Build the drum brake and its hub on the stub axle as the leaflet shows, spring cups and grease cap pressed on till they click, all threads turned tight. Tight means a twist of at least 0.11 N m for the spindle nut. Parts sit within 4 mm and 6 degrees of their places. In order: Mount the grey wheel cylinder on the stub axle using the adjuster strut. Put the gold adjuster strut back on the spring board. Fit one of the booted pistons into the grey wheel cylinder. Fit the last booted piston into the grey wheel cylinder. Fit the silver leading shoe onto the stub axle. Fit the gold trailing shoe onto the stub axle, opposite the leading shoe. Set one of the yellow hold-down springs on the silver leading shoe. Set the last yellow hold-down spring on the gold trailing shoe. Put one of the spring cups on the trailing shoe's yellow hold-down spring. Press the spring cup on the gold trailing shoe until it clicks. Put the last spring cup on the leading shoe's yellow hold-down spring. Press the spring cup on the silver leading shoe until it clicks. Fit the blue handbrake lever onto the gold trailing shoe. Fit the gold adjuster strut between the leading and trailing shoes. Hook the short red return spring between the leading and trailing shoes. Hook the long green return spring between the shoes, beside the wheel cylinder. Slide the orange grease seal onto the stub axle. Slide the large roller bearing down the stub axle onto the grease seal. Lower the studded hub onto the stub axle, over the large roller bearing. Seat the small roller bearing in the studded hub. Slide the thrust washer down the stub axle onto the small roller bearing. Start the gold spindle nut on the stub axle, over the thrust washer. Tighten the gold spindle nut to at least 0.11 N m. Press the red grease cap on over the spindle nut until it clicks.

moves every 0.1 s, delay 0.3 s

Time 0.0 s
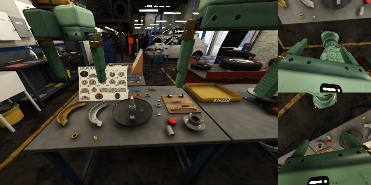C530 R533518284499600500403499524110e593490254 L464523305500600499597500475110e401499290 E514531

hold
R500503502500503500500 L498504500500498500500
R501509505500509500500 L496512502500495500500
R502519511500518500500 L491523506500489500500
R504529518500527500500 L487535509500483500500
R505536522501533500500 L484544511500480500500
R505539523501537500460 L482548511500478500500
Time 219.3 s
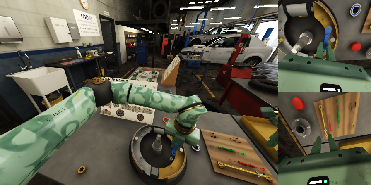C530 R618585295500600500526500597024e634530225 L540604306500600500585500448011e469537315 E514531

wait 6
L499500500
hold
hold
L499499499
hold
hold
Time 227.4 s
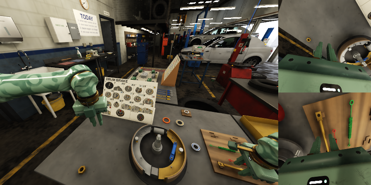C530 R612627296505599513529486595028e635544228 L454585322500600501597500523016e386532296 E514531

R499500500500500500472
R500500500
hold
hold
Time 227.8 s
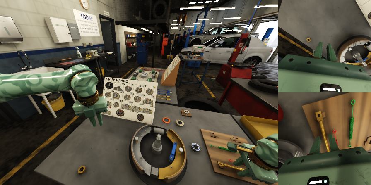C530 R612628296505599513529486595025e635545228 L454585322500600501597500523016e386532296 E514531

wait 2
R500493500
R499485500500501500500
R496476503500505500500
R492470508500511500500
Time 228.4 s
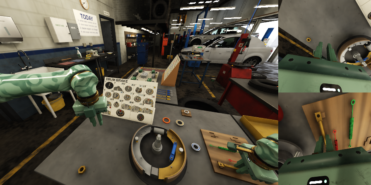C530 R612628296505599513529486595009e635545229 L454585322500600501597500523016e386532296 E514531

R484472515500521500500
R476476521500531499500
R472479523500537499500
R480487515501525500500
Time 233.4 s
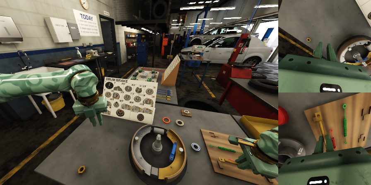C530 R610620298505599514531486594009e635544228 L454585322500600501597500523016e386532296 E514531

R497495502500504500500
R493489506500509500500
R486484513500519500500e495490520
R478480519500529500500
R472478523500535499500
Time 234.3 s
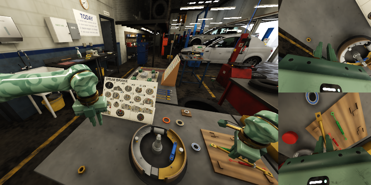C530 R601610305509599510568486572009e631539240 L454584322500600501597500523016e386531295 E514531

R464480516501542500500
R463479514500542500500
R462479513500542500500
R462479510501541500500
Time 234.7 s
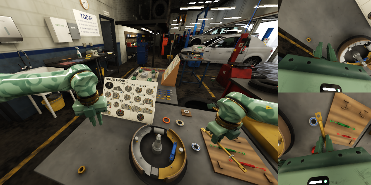C530 R586602314514599503598486517009e622536257 L454584322500600501597500523016e386531295 E514531

R461479508501541500500
R460480507500542500500
R460483506500541500500
R458488504501542500500
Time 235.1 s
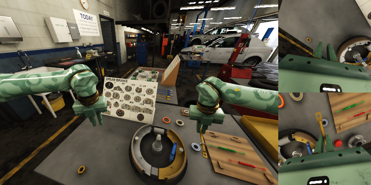C530 R570592320512599494588486455009e610534270 L454584322500600501597500523016e386531295 E514531

R458497501501541500500
R459512500500540500500
R460526499500538501500
R465537498501533501500
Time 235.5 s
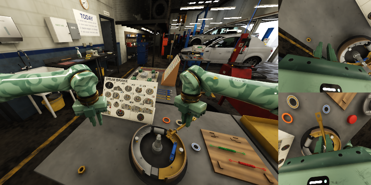C530 R552585323506599488543486411009e598534279 L454584322500600501597500523016e386531295 E514531

R473540498501525501500
R484532497501515501500
R493521498501507501500
R498510499
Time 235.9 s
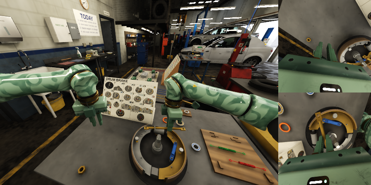C530 R535595323499599486489486402009e589546284 L454584322500600501597500523016e386531295 E514531

R500503499500501500500
R500499500
hold
hold
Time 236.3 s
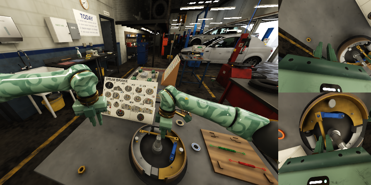C530 R530606323496599487474486404009e587555284 L454584322500600501597500523016e386531295 E514531

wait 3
R501500498
R502502497
R502505498
R501508499
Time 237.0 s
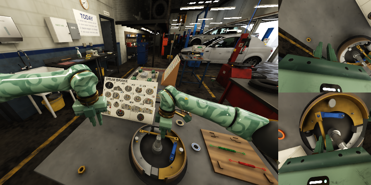C530 R530606323496599487473486405009e587554284 L454584322500600501597500523016e386531295 E514531

R500511499
R500512499
R500511500
R500507500
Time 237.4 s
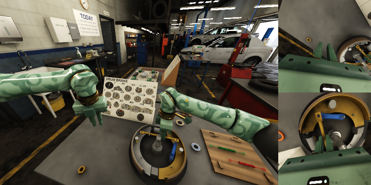C530 R531608322496599487474486405009e588556284 L454584322500600501597500523016e386531295 E514531

R499503499
R500501499
hold
hold
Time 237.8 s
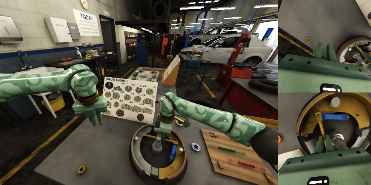C530 R531613322496599487474486405009e588559283 L454584322500600501597500523016e386531295 E514531

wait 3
R500500499500500500510
R500501499500500500504
hold
hold
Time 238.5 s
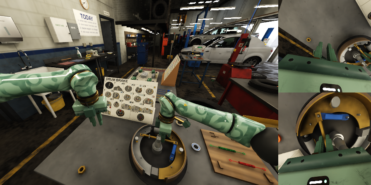C530 R531613322496599487473486405009e588559283 L454584322500600501597500523016e386531295 E514531

R500499500
hold
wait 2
R500493500
R500485500
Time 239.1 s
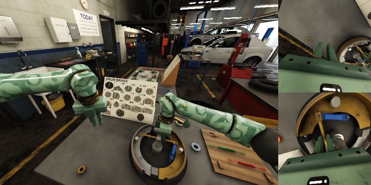C530 R531613322496599487473486405013e588559283 L454584322500600501597500523016e386531295 E514531

R501474499
R504467499
R514471497500500499500
R525480494501500499500
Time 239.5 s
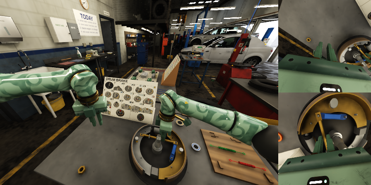C530 R531609322496599487473486405013e588557284 L454584322500600501597500523016e386531295 E514531

R540493491
R552503489501501500515
R556509488502501500500
R558510487502501499500
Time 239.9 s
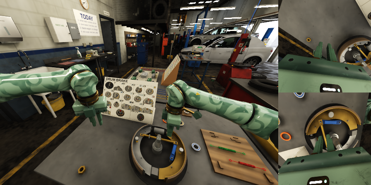C530 R539598320497599488474488404013e594550282 L454584322500600501597500523016e386531295 E514531

R557510487502500499500
R558511487502500499500
R558512488
R558512488501501499500
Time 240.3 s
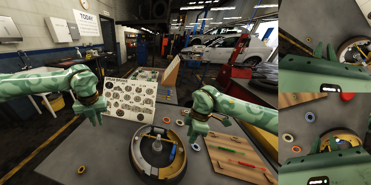C530 R563602315497600492472491404028e612551269 L454584322500600501597500523016e386531295 E514531

R557511488502501498500
R557511487502501498500
R557511487502501499500
R557512487502501499500
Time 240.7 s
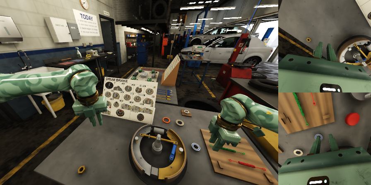C530 R589607310498600494471494404028e625552253 L454584322500600501597500523016e386531295 E514531

R555511488502500499500
R550509489502500499500
R538507492502501499500
R524505495
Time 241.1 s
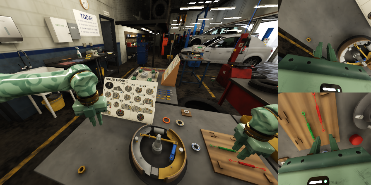C530 R614612304499600498470497405028e632552238 L454584322500600501597500523016e386531295 E514531

R511502497
hold
hold
hold
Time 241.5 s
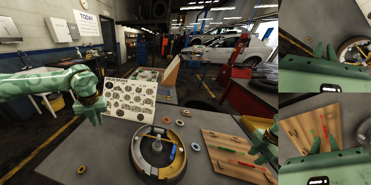C530 R629615301499600500470500405028e634552231 L454584322500600501597500523016e386531296 E514531

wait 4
R497512500500499500500
R495523499
R496525499500499499500
R497522499
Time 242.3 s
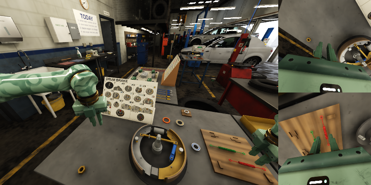C530 R629615301500600500470500405028e634552230 L454584322500600501597500523016e386531296 E514531

R498517499
R500511499
R500506500
R500501500
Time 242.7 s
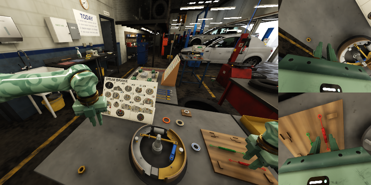C530 R627626301501600499471500404028e634556231 L454584322500600501597500523016e386531295 E514531

hold
R500499499501500500472
hold
hold
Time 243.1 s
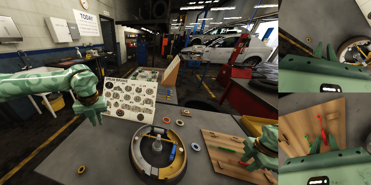C530 R627629301501600500471500404028e633558232 L454584322500600501597500523016e386531295 E514531

R500500500
hold
hold
R500493500
R499486500
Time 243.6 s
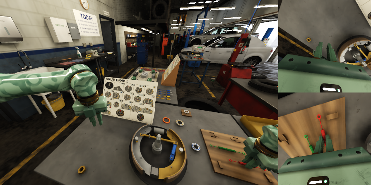C530 R627629301501600500471501404009e634558231 L454584322500600501597500523016e386531296 E514531

R495477499
R488470499
R473471499
R459477499
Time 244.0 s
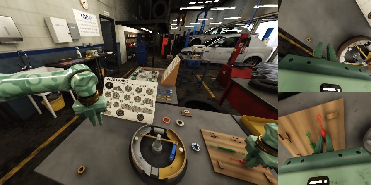C530 R627625301501600500471501404009e634556231 L454584322500600501597500523016e386531295 E514531

R450481498
R445482498499499501500
R444483498e494497520
R443484497e492496524
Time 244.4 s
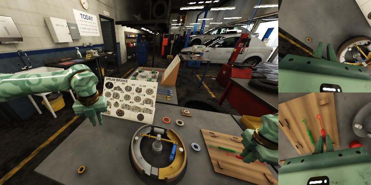C530 R613614301501600501471501404009e634553231 L454584322500600501597500523016e386531296 E514531

R443483497
R443484498
R442486498500499501500
R442489497
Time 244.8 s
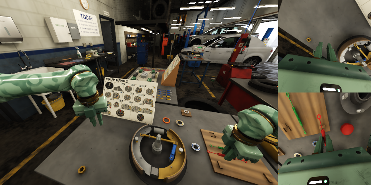C530 R589607300501600500472500404009e631552240 L454585322500600501597500523016e386531296 E514531

R442493497
R442497498
R441500497500499500500
R442501497
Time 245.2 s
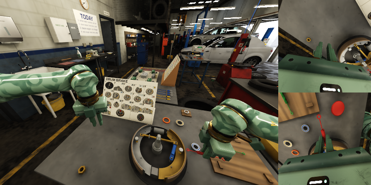C530 R564601299501600500472500404009e623552255 L454585322500600501597500523016e386532296 E514531

R442503497
R444506497
R452512497
R463517498501499501500
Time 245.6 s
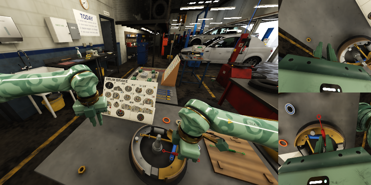C530 R539601298502600500473500404009e607554273 L454585322500600501597500523016e386531296 E514531

R478517499
R491514500
R498508500500500501500
hold
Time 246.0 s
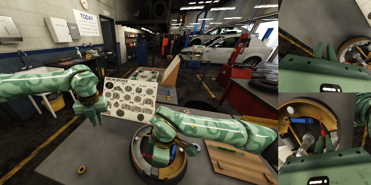C530 R519607297501600500474500403009e590559283 L454585322500600501597500523016e386531296 E514531

hold
hold
hold
hold
hold
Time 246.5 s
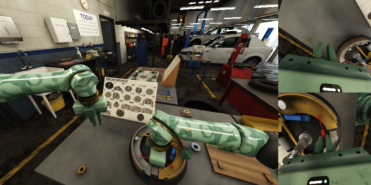C530 R518610297500600500474500403009e588562283 L454585322500600501597500523016e386532296 E514531

R501501500
R502502500
R501506500
R500510500
R500510499
R500508499
R500504500
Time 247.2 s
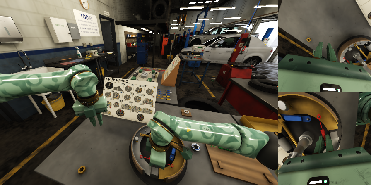C530 R519611297500600500474500403009e588563282 L454585322500600501597500523016e386532296 E514531

R500501500
hold
hold
R500500499500500500510
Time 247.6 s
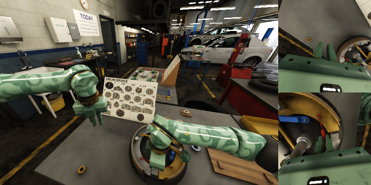C530 R519615297500600500474500404009e588565282 L454585322500600501597500523016e386532296 E514531

R500500499500500500504
hold
hold
hold
hold
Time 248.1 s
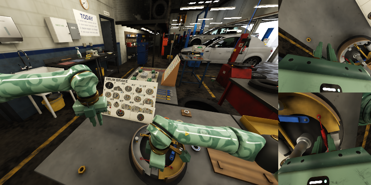C530 R519615297501600500474500404013e588565282 L454585322500600501597500523016e386532296 E514531

R500493500
R501486500
R507479501
R515474503500501500500
R529476506
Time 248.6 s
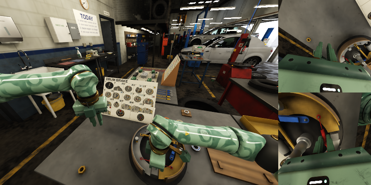C530 R519614297501600500474500404013e588564282 L454585322500600501597500523016e386532296 E514531

R542482509
R551487511
R554491511500501500515
R554497511
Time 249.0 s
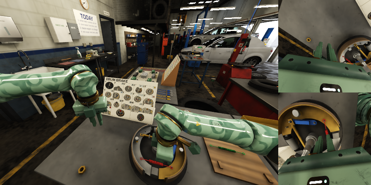C530 R526604299500600500473501404013e595558281 L454585322500600501597500523016e386532296 E514531

R555501512499501499500
R556506512
R554510511500501499500
R554513510
